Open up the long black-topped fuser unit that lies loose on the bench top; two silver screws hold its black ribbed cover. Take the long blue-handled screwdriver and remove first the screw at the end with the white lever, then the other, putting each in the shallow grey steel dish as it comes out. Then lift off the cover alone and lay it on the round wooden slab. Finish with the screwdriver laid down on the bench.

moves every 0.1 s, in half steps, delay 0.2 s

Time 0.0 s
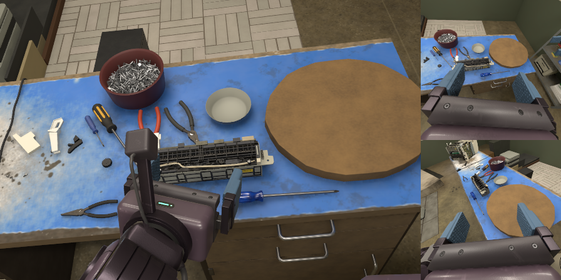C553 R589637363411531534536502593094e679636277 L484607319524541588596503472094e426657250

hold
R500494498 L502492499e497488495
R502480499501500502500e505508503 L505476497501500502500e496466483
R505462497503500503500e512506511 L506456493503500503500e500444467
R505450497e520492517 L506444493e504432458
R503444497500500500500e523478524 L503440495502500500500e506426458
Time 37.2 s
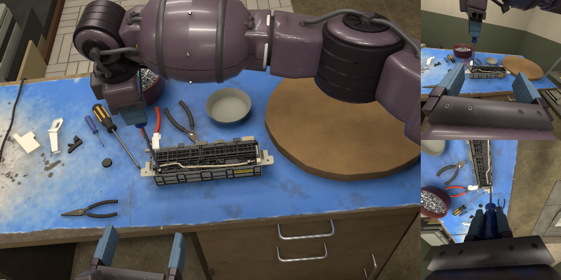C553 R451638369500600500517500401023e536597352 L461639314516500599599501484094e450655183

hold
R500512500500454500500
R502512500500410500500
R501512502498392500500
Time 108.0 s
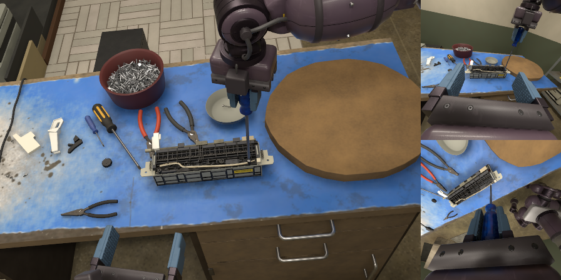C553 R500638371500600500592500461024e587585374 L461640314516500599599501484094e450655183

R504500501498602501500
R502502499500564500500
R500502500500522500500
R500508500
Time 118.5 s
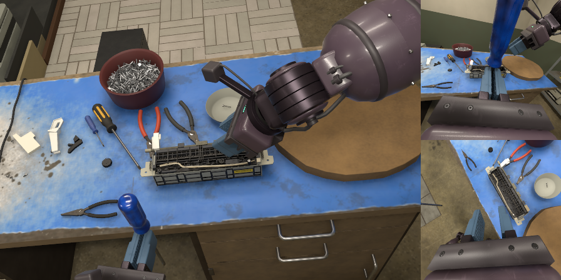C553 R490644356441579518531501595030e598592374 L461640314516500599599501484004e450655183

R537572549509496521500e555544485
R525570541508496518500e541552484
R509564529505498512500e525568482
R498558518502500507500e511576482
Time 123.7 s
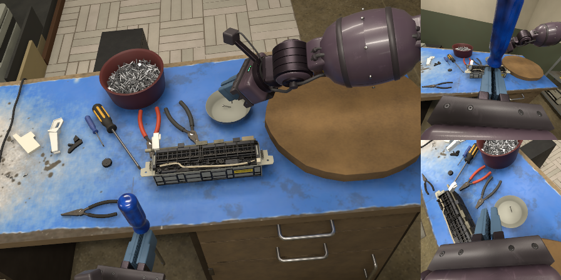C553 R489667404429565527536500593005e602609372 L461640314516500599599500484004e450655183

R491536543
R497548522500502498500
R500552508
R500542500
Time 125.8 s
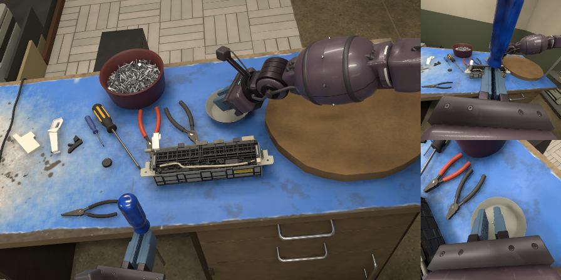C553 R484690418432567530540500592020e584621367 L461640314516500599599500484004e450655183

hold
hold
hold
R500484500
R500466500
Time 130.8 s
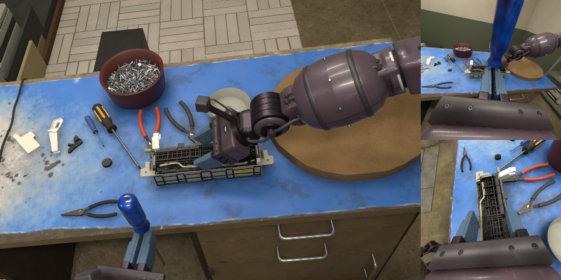C553 R474682376420560499496496600054e588616369 L461640314516500599599500484004e450655183

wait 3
R500498498
R500492498
R500482500
R500472500
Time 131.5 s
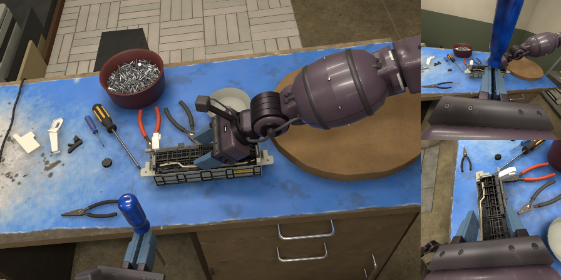C553 R474682375420560499496497600054e588616369 L461640314516501599599500484004e450655183

R500466500
R500460500
R502446500
R508438502500502500500
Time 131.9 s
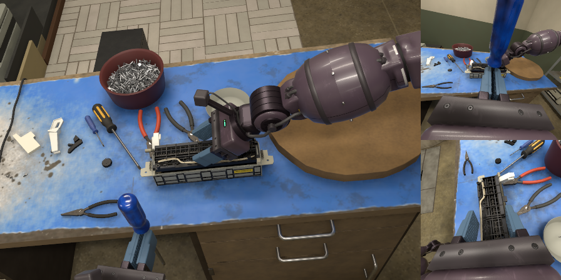C553 R474677375420560499496497600053e590614370 L461640314516500599599500484004e450655183

R528450511498506501500
R554472524496510501500
R578490536495512503500e570476501
R591500539493514502500e577476499
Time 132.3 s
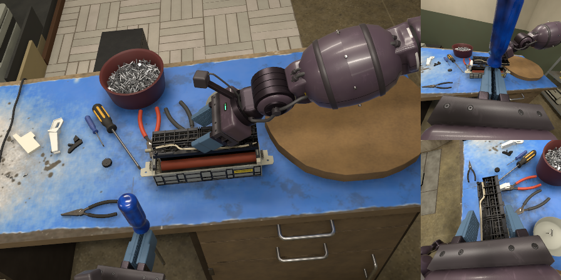C553 R476665376420560500498497600053e595608372 L461640314516500599599500484004e450655183

R597506541493516502500e580476495
R597508541491518502500
R595504542493516502500
R595504540494516500500
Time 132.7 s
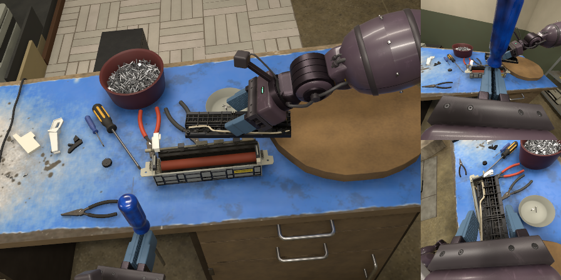C553 R495665385420559506509502600053e611603372 L461640314516501599599500484004e450655183

R589506539494516500500
R581508537494514500500e540454489
R574506533494512500500e532460487
R564502531496512501500e541490484
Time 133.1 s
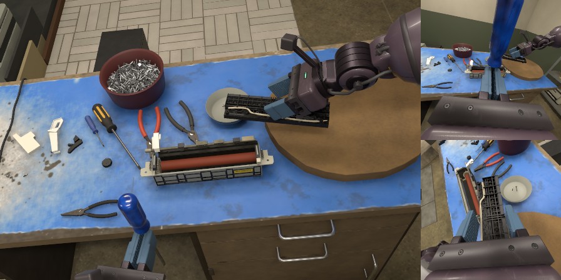C553 R515665394420559513521507597053e626597369 L461640314516500599599500484004e450655183

R562506526496510501500e549514479
R565504529496512501500e551516476
R577504532493514502500e557514471
R586508536493514502500e557514469
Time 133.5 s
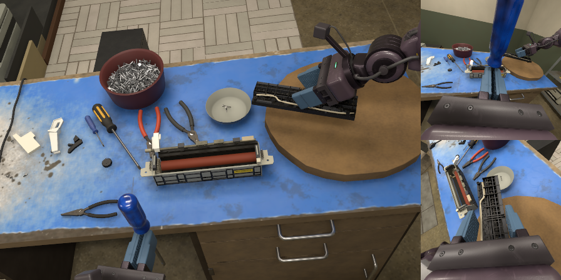C553 R528667400421559517529511595053e635593366 L461640314516500599599500484004e450655183

R581514537495514503500
R567524529496512501500
R543536517
R522546510498504500500
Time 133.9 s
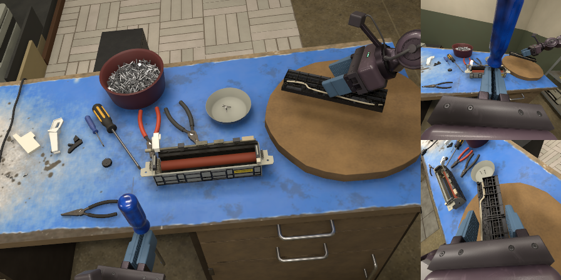C553 R547668409423559523539516591053e647597360 L461640314516501599599500484004e450655183

R507552504
R500546502
R500536500
R500524500
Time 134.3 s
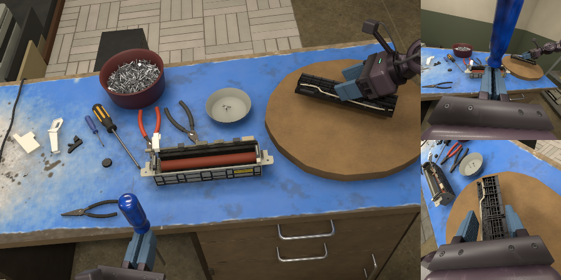C553 R553678411423559525542518589053e649606357 L461640314516501599599500484004e450655183

R500514498
R500506498
R500508498500500500500
hold
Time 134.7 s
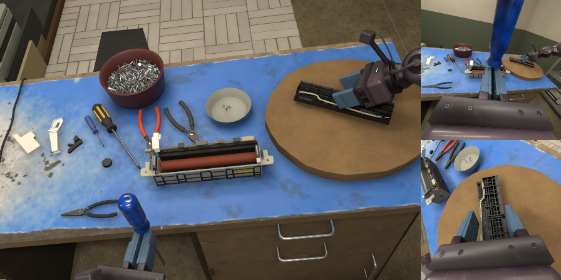C553 R553683411423559525543517589054e649611356 L461640314516500599599500484004e450655183

hold
R500508500500500500519
hold
hold
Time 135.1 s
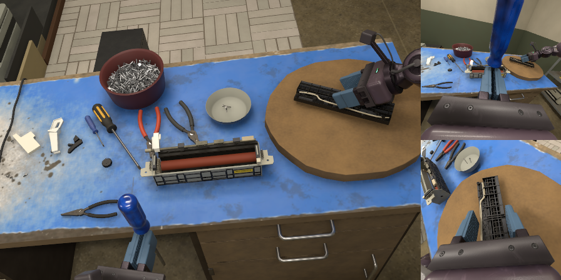C553 R553683411423559525543517589053e649611356 L461640314516500599599500484004e450655183

hold
hold
hold
R500494500
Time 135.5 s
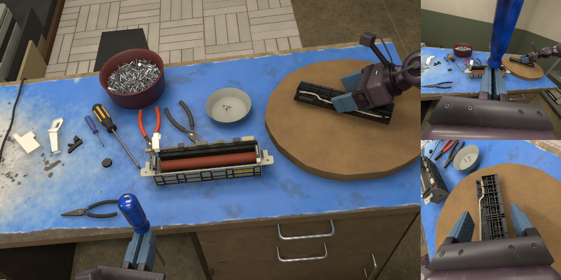C553 R553684411423559525543518589072e649613356 L461640314516501599599500484004e450656183

R500482500
R500462498
R500436498
R500414500
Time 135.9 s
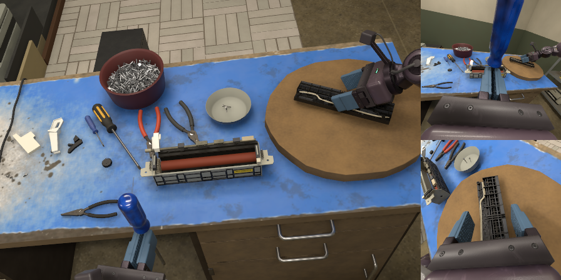C553 R553682411423559525543517589073e649611356 L461640314516501599599500484004e450655183

R498402500
R490404491497496503480
R469416476493486513500
R448436460486476521500
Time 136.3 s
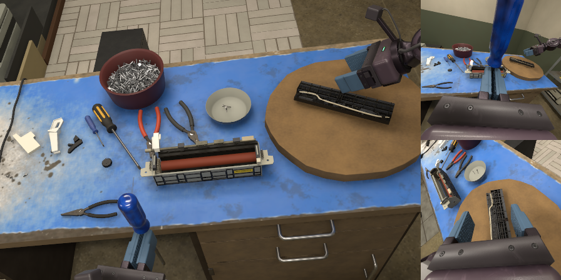C553 R553665411423559526543517589073e651595357 L461640314516500599599500484004e450655183

R425454444482466532500
R411460434480458540500
R406466429479456542500
R406466429477456542500
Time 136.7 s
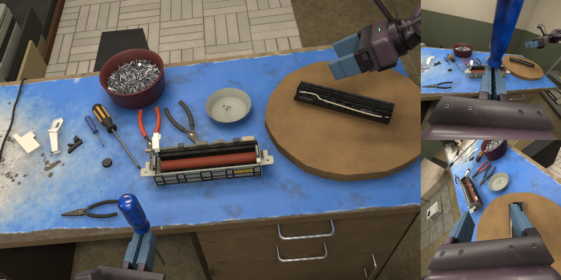C553 R542650403413548507524531592073e652599356 L461640314516501599599500484004e450655183

R405466427477456542500
R407466427477456542500
R407466427477456542500
R406466429477458542500e383574499
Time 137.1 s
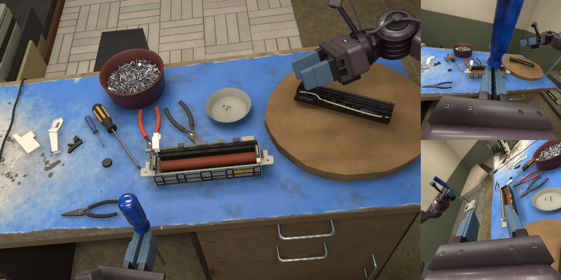C553 R522642387406517471482547586053e640625356 L461640314516501599599500484004e450655183

R406466429477458542500
R408466430480456540500
R409468428480456540500
R408466430477458542500
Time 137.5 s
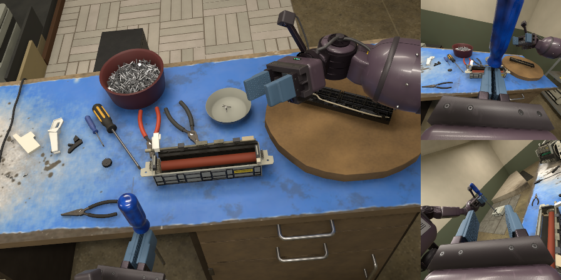C553 R502634371421482442441548565053e614642356 L461640314516500599599501484004e450655183

R410466430478458540500
R410466432478458540500
R412468432478458540500
R414470431480458538500
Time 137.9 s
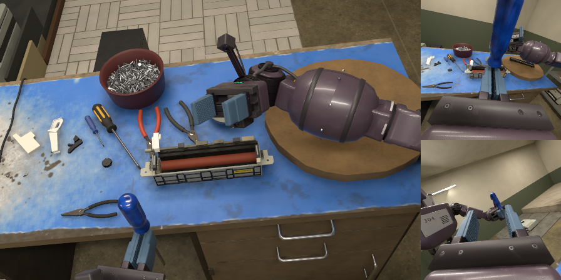C553 R483627356453451427412534533053e581649350 L461640314516501599599500484004e450655183

R424472433483464535500
R436476434484470529500
R461486434489480518500
R484492434496490509500
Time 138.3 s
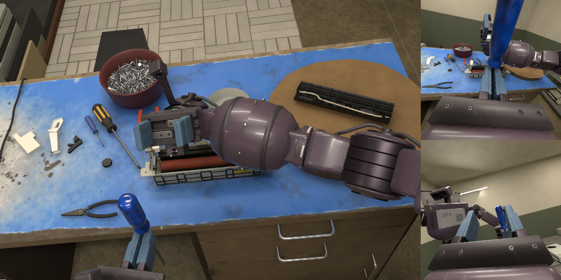C553 R465621341493431428400509501053e546641338 L460640314516500599599500484004e450655183

R501498440497496503500
R503498445
R502502457
R502502474
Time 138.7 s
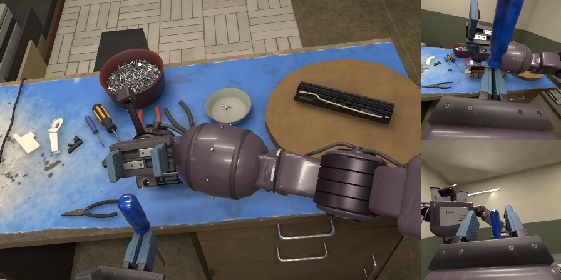C553 R460618327507427432400499491053e537641329 L461640314516501599599501484004e450655183

R501502488
hold
hold
hold
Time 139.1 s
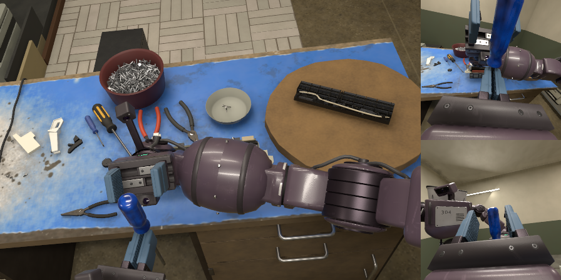C553 R460619321507427432400500491053e540646327 L461640314516501599599500484004e450655183

R501498496
R500498492
R501500482
R500500475
R499498471
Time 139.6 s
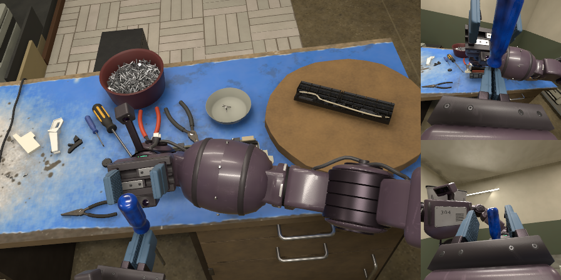C553 R460618320507427432400500491053e540646327 L461640314516500599599500484004e450655183

R499498473
R501498480
R501500488
hold
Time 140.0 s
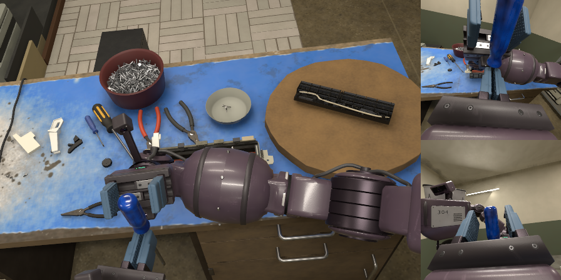C553 R460618314507427432400500491053e541649325 L461640314516500599599500484004e450655183

R500500498
R500498500502500500460
R500500500502500500460
R500500500500500500460
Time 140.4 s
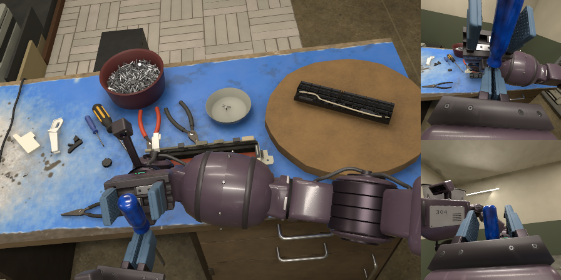C553 R461618312507427432400500491053e542650324 L461640314516500599599500484004e450655183

hold
R500500500500500500460
hold
hold
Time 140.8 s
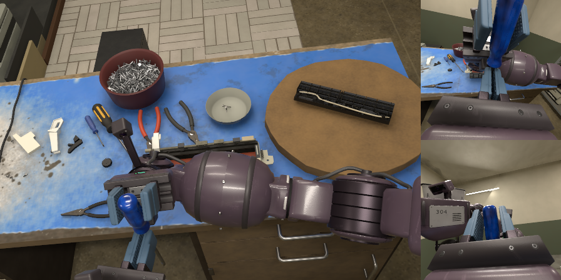C553 R461618312507427432400500491033e542649324 L461640314516500599599500484004e450655183

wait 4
L500500500502500500526
hold
hold
hold
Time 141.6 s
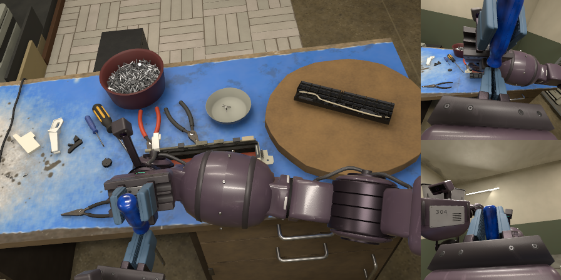C553 R461618312507428431400500491024e542649324 L460640314516500599599500484004e450655183

hold
hold
hold
hold
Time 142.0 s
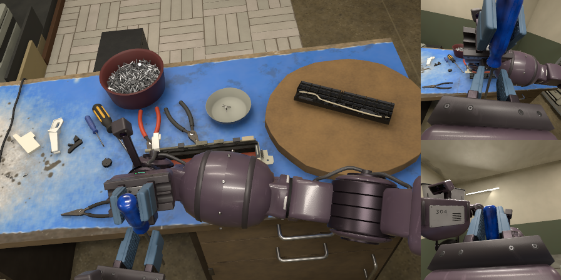C553 R461618312507427432400500491024e542649324 L460640314516500599599501484027e450655183

R500498506 L500500500500500500540
R504498517 L500500500500500500540
R508500535 L500500500500500500540
R509500554 L502500500500500500540
R513504563503504497500 L500500500500500500540
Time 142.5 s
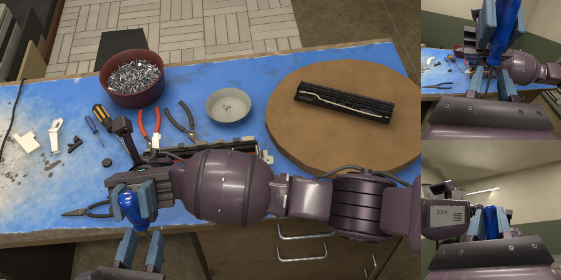C553 R461618313507427432400500491024e542649325 L460640314516500599599501484030e450655183

R517512562508508492500 L500500500500500500537
R522524553516516485500
R523536541526526478500e574512552
R525546531532534471500e595518555
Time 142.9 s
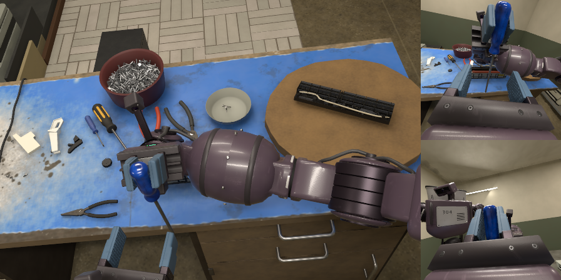C553 R463619325504429430400502493024e544646331 L460640314516500599599501484070e450655183

R526552527535538468500
R527556523537540466500
R527558523539540467500
R527558525540540465500
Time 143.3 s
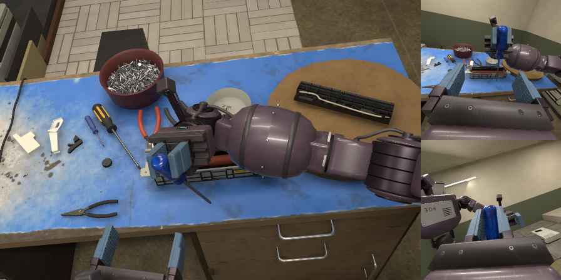C553 R468629334473449418404521519024e562649342 L461640314516500599599501484094e450655183

R527558525540540465500
R527558525537540466500
R527558525537540466500
R529558526539538467500
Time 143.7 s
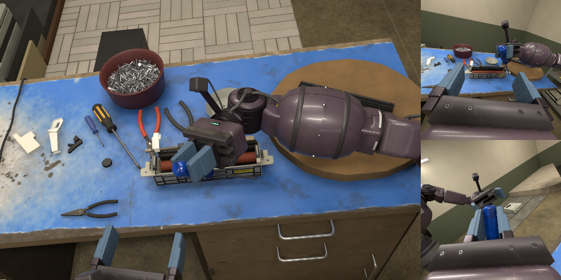C553 R474641339440485422422532554024e585649351 L461640314516500599599501484094e450655183

R528558528540538465500
R524554527535538468500
R521546524532532473500
R520542519529528474500
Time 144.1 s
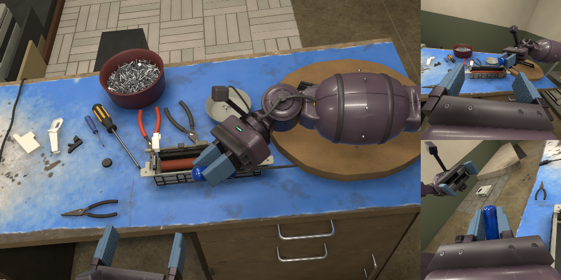C553 R480654345421523444450528582024e602639359 L461640314516500599599501484094e450655183

R518534517524524479500
R515526514516518485500e488414532
R512522511512512486500e487446519
R508520510511512488500e492478506
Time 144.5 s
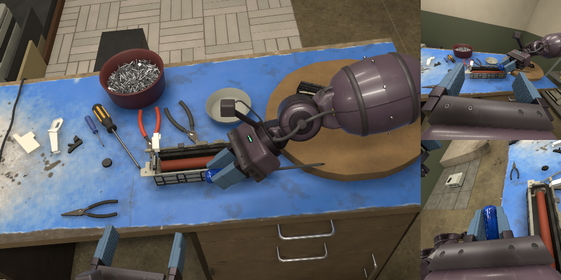C553 R484664349417547470474516595024e606619368 L461640314516500599599501484094e450655183

R509522506511512488500
R510530509513514489500
R511550513514516487500
R511564515514516487500
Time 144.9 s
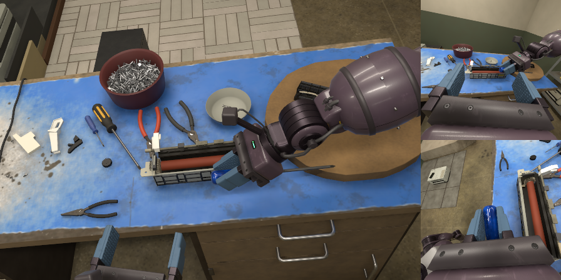C553 R486668351419556482484509598024e605613370 L461640314516500599599501484094e450655183

R508570510510510492500
R503570503505504495500e494544482
R500568500502502499500e489534485
R500560500
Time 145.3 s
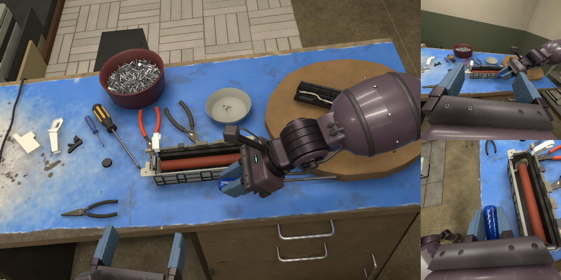C553 R489681353423564495494500600024e606626365 L461640314516500599599501484094e450655183

R502544499
R502528500
R500514500
R500508500
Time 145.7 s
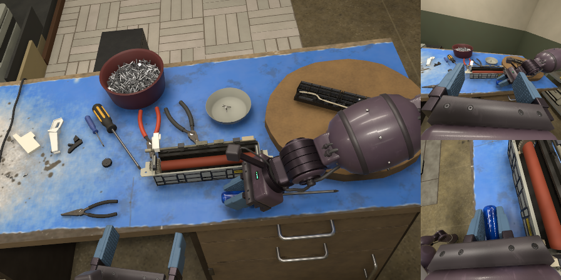C553 R489694353423564496495499600024e605633362 L461640314516500599599501484094e450655183

hold
hold
hold
R500502500
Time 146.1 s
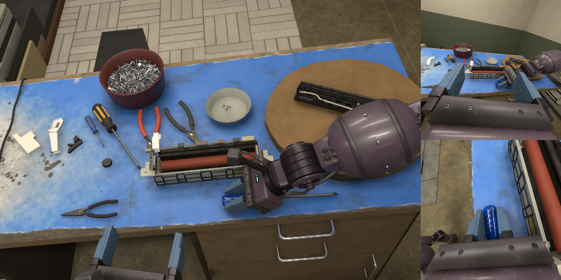C553 R489696353423564496495499600024e604634362 L461640314516500599599501484094e450655183

R500504500
hold
hold
R500502500
R500500500500500498518
hold
R500500500500500500500
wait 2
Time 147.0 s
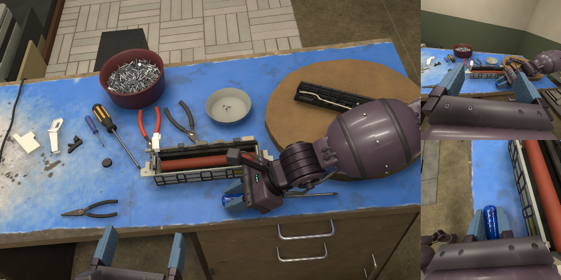C553 R489696353424564496495500600024e604634362 L460640314516500599599501484094e450655183

hold
R500498500
R500490500
R500476500
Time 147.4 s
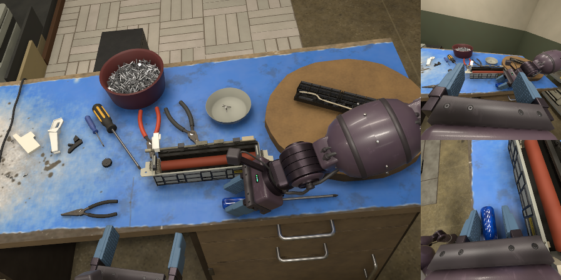C553 R489696353423564496495500600042e604634362 L461640314516500599599501484094e450655183

R502456500
R504436499500500500540
R513424499500500500540e520454519
R520416501500500500540e528444521
